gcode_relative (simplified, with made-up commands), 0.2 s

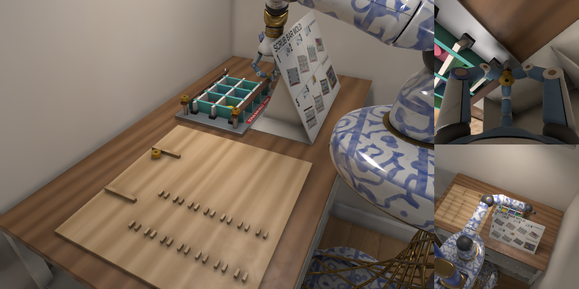R 513 -304 66, 1 1 -100, -96 -28 -1, 20, tips 0 -18 132, 15 9 132, -16 9 132. Base. Camera 170 684 522, 40 -70 -59, -87 -48 -2

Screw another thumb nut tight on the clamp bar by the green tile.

G91 G1 X0.2 Y0.3 Z0.7 A-0.3 B0.4 C-20.7 S5.4
M100 (thumb) 0.0 -2.0 1.0
M100 (index) 2.0 -0.1 1.4
M100 (middle) -2.0 0.8 1.6
